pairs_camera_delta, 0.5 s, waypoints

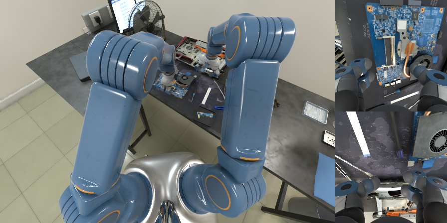R 219 -225 731, 6 38 92, -79 -54 28, 38, tips 0 -31 108, 15 30 110, -15 29 109. L 20 -154 706, 13 29 95, 49 -85 19, 68, tips 0 46 115, 15 -44 116, -15 -44 116. Camera 1342, 0 -50 -87

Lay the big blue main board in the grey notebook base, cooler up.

R: position x=+0 y=+0 z=+0 grip=+1 thumb thumb_x=+0 thumb_y=+0 thumb_z=+0 index index_x=+0 index_y=+1 index_z=+0 middle middle_x=+0 middle_y=+0 middle_z=+0 | L: position x=+1 y=+1 z=+0 rotation rx=-0.1 ry=-0.1 rz=+0.1 grip=+47 thumb thumb_x=+0 thumb_y=+26 thumb_z=+1 index index_x=+0 index_y=-26 index_z=+1 middle middle_x=+0 middle_y=-26 middle_z=+1
